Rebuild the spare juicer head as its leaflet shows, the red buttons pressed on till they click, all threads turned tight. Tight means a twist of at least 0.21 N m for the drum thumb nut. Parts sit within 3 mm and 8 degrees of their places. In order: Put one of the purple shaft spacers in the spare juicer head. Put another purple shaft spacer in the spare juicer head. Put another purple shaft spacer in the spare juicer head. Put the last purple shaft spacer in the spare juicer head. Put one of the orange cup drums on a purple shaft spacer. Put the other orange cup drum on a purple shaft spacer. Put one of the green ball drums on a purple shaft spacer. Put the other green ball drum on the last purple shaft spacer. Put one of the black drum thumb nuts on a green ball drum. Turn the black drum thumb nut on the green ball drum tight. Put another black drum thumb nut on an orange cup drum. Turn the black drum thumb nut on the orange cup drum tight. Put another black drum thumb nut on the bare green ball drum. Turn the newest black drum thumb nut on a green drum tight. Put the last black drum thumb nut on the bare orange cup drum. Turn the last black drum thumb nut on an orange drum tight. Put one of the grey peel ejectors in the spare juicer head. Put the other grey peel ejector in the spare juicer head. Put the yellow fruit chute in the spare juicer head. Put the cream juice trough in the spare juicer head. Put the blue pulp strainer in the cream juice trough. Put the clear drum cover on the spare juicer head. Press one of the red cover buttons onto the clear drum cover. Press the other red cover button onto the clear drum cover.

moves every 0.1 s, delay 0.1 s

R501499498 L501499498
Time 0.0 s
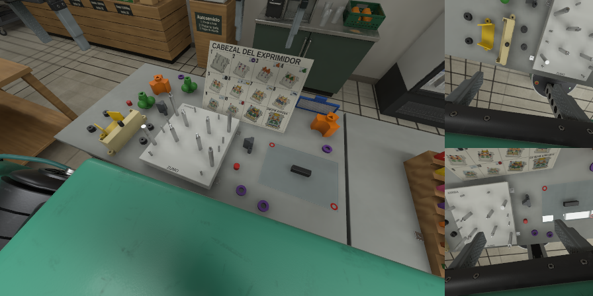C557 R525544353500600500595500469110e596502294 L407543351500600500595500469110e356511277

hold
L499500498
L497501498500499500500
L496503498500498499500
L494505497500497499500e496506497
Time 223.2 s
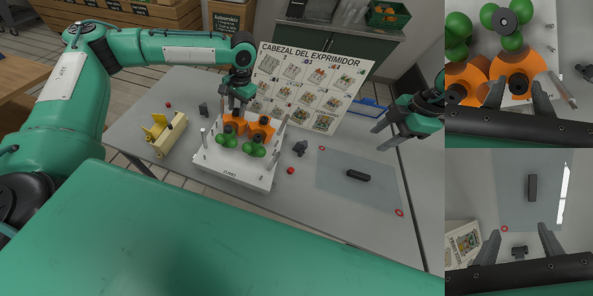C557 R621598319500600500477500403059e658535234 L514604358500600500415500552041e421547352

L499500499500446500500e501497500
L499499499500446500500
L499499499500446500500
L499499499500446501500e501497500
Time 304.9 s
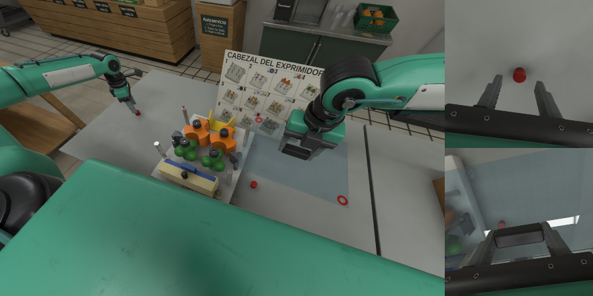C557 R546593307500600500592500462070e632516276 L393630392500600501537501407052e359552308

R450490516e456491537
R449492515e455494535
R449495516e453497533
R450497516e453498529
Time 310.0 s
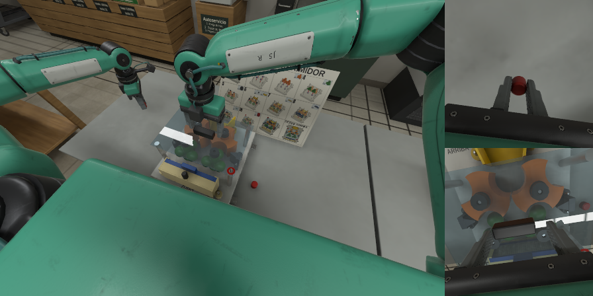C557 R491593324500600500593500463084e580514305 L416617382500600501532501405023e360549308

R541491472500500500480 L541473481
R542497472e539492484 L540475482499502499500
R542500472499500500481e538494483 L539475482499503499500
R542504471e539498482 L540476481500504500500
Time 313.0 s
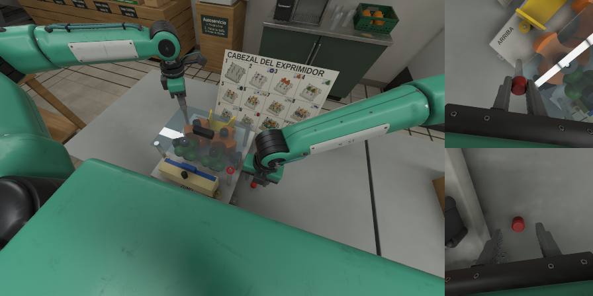C557 R530631298500600500593500463052e612532299 L464599361500600501521501402023e377540329

L500501499
L500497498e501495500
L500496498e501495500
hold
hold
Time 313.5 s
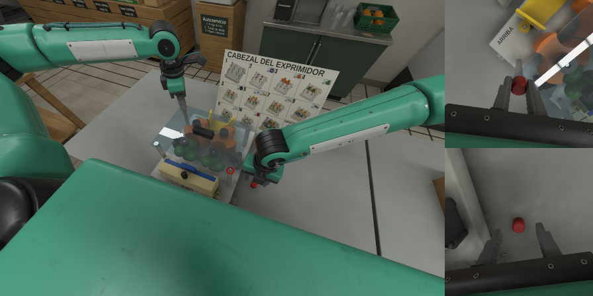C557 R530631297500600500593500463052e612532299 L464599361500600501521501402023e377539328

R500509497
R500519497
R500521498
R500517499
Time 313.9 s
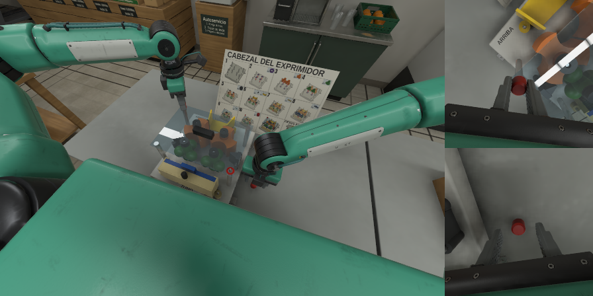C557 R530636297500600500593500463052e611537300 L464599360500600501521501402023e377539328

R500509498
R500503498
hold
R501499499501500501460
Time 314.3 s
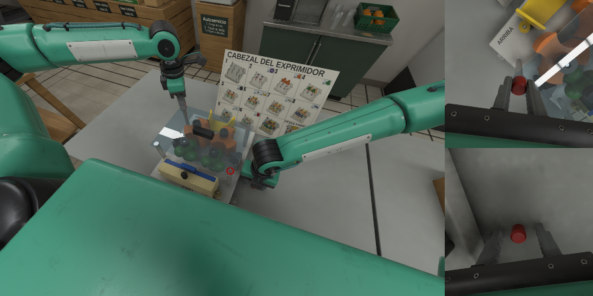C557 R530640297500600500593500463052e611539301 L464599360500600501521501402023e377539328

R501499499500500501460
R500500499500500500460
R500500499500500500475
hold
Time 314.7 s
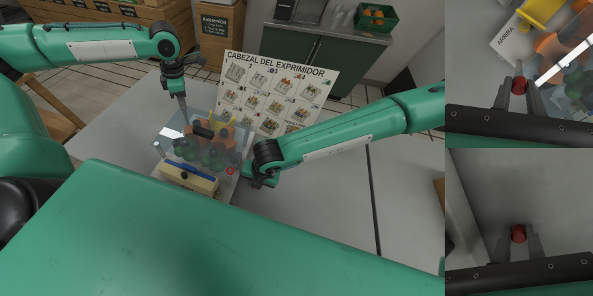C557 R530640297500600500593500463023e611539301 L464599360500600501521501402023e377539328

hold
R500491498 L500496498500500500514
R500481498e502484496
R501470498
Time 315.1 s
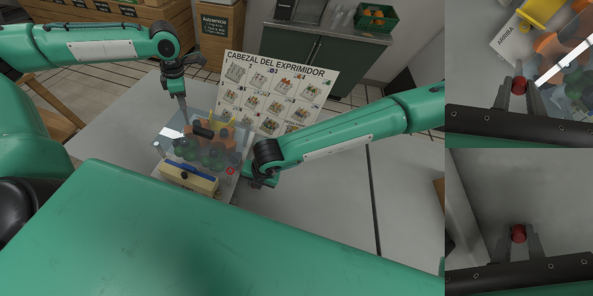C557 R530637297499600500593500463023e612536300 L464599360500600501521501402037e377539327

R500461499 L501498499
R499455499 L501492500
R497453499 L499484499
R489453497e495469492 L489478499
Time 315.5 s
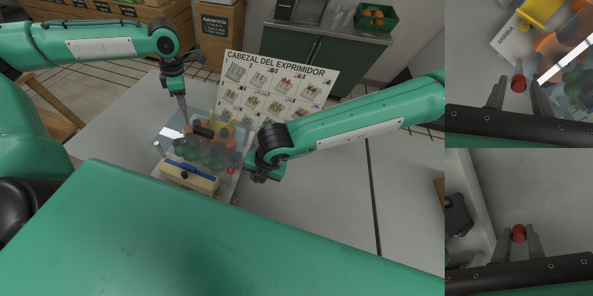C557 R530620297499600500593501463023e614524295 L464596361500600501521501402037e377538327

R480455495 L477476500
R471459495 L465478502
R468463496500501500500 L459482503500500501500
R466469496 L457486503
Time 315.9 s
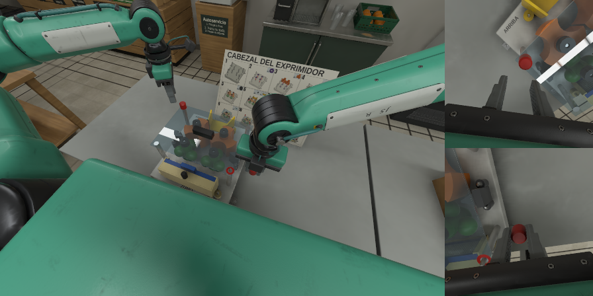C557 R520602296500600500593500463023e606513296 L452587362501600501521501402037e368539319

R468476495 L458489502
R475490495500500500500 L460490502
R484501497e481496506 L463491501
R493504498e490498503 L472494501
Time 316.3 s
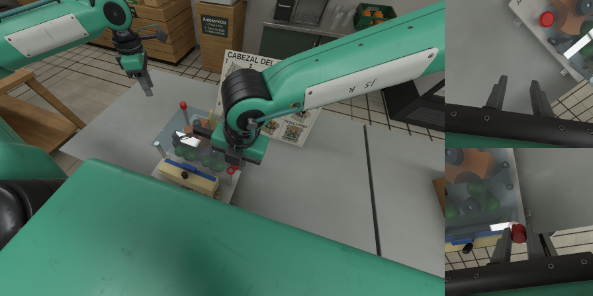C557 R508594294501600500593499462023e595509299 L434583363500600501520501402037e359544308

Re498502502 L481496501
L491497499
hold
hold
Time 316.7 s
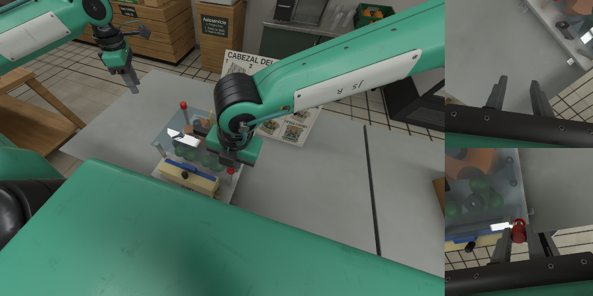C557 R507595294500600500593500462023e595509299 L427582363500600501520501402037e357545304

hold
R500503499
R500507500 L501499499
R500510500
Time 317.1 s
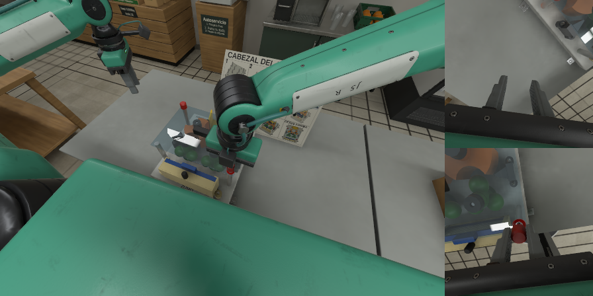C557 R507597295500600500593500462023e594510300 L427582363500600501520501402037e357545304

R500511499
R501511498
R500509498
R500507499
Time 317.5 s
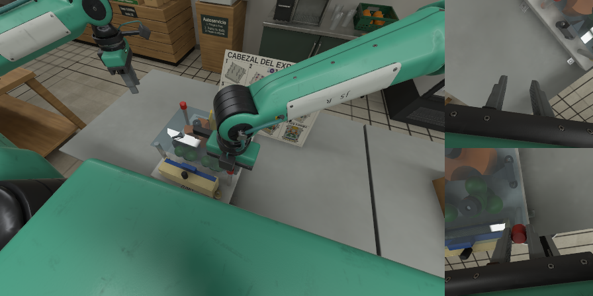C557 R507600295500600500593500462023e593512301 L427582363500600501520501402037e357545305

L500499499
hold
hold
R500501499
R500497499
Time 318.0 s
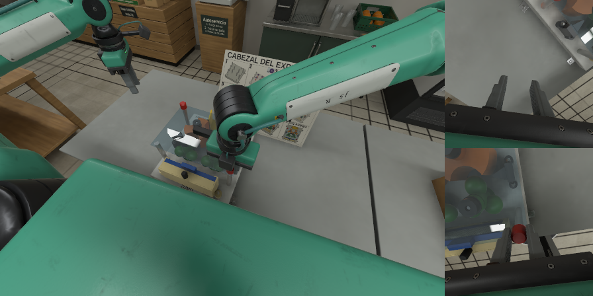C557 R507600295500600500593500462023e593512301 L427582364500600501520501402037e357545305

R500496498
hold
hold
hold
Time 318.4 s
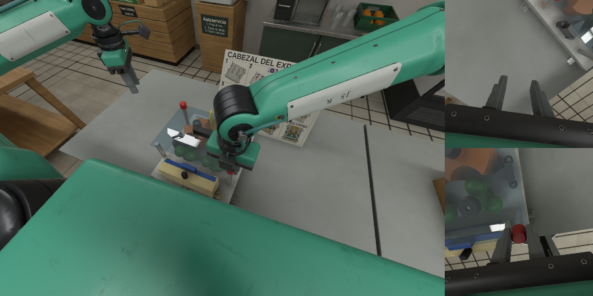C557 R507600294500600500593500462023e593512300 L427582363500600501520501402037e357545304

R500496499500500500514 L500491498
L499485498500500500514
L489486496
R501498498 L478494495500500500540
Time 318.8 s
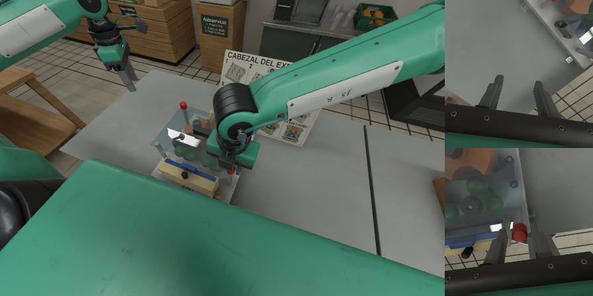C557 R507599295500600500593500462037e593512301 L425577363500600501520501402051e357545304

R501491498 L472506494500500500540
R504483499 L472515493500500500538
R518479500e523491486 L478516493
R535479501500500500504e538492478 L486511495
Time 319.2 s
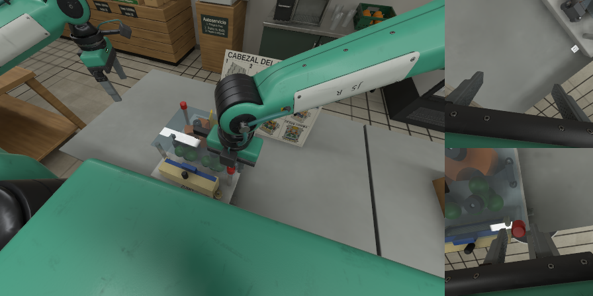C557 R510593295500600500593500462037e599509297 L414583361500600500520500402110e352550294

R547483501e548498473 L494505497
R551488501500500500540e550503471
R551491502500500500540e549506468
R551492502500500499540e547509465
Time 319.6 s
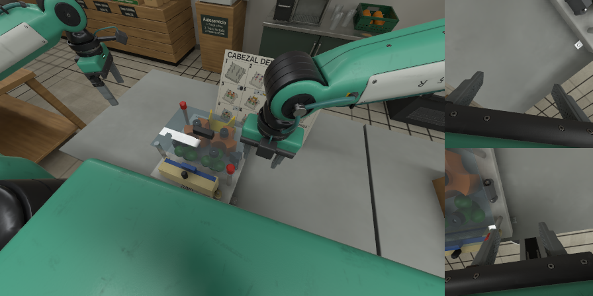C557 R530588296500600500593501462081e620509284 L411584360500600500520500402110e351551293

R551493502500500499529e545511462
R552494502e543512460
R550495502e539513460
R546497501e532514463
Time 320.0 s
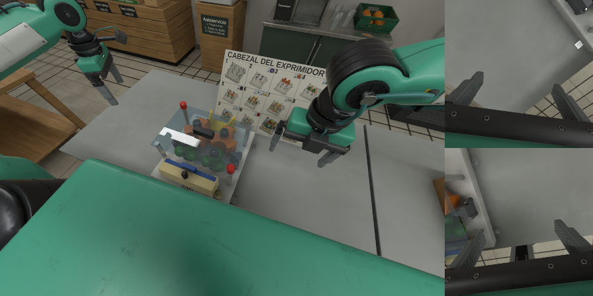C557 R552585298500600500593501462110e639515266 L411584360500600500520500402110e351551293

R536498501e523512471
R526498501e515508479
R513498500
R504499499
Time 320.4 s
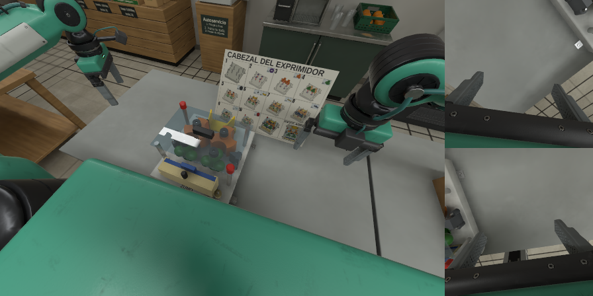C557 R564584299500600500593500462110e646518256 L411584361500600500520500402110e351551293

hold
hold
hold
hold
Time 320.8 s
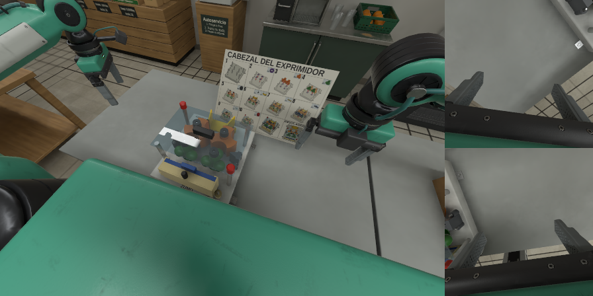C557 R564584299500600500593500462110e646518256 L411584360500600500520500402110e351551293

hold
R501500498
hold
hold
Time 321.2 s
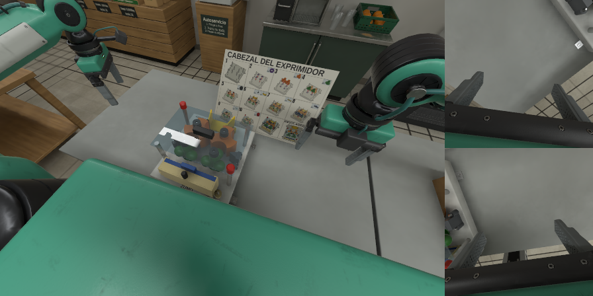C557 R564584298500600500593500462110e646518256 L411584360500600500520500402110e351551293

R501499499
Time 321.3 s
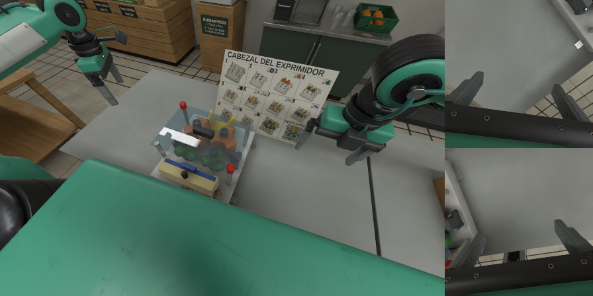C557 R564584298500600500593500462110e646518256 L411584360500600500520500402110e351551293

hold
hold
hold
hold
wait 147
done
